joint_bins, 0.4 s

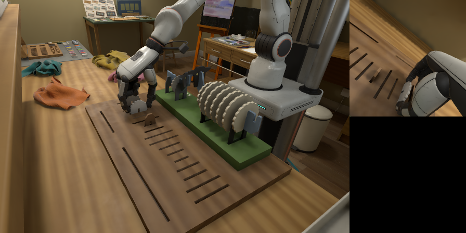R joints 7 16 112 13 17 -27, 675 -37 49, 1 0 -100, 100 1 1, 36, tips 21 25 176, 21 104 178, 9 62 101, -14 57 91, -30 56 81. Torso joints 417. Camera 912 583 405, -45 -72 -52, -86 52 3

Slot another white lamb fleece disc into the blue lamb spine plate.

128 118 124 111 144 137 39 128 130 128 128 126 128 128 128 124 127 129 124 128 130 125 128
